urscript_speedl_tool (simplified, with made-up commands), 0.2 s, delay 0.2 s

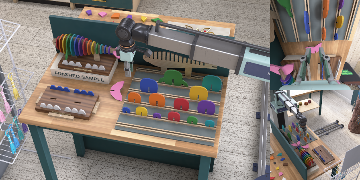R -71 1230 1364, 1 100 -1, -24 -1 -97, 26. Base. Camera 1384, -3 70 71, 100 4 0

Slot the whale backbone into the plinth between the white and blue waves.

speedl(in_tool([0.179, -0.144, -0.065, -0.02, -0.14, 0.00]), a=5)
rq_move(186)
set_base([0.000, 0.000, 0.00])
